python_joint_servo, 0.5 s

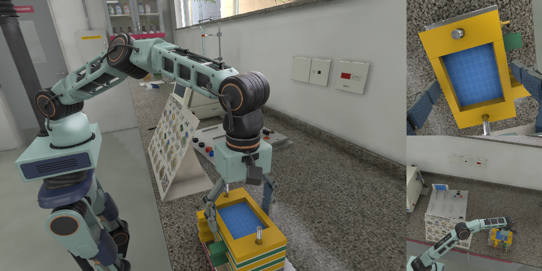R joints 38 64 -36 47 32 77 25, 446 -524 124, -1 1 -100, -100 -1 1, 121. Torso joints 450. Base. Camera 268 -865 498, 27 87 -41, 95 -32 -7
arm.servo_j([0.664, 1.112, -0.620, 0.828, 0.558, 1.344, 0.440])
arm.gripper.move(0.121)
torso.move(0.450)
base.move(0.000, 0.000, 0.000)

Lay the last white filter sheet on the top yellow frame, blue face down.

arm.servo_j([0.645, 1.071, -0.671, 0.800, 0.590, 1.426, 0.444])
torso.move(0.452)
